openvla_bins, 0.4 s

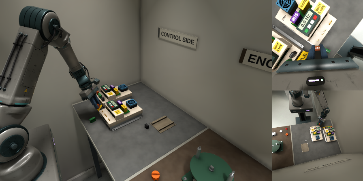R -226 86 965, 38 84 39, -29 51 -81, 17. Camera 670, -2 -85 -53

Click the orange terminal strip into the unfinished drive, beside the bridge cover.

136 130 126 126 80 98 0
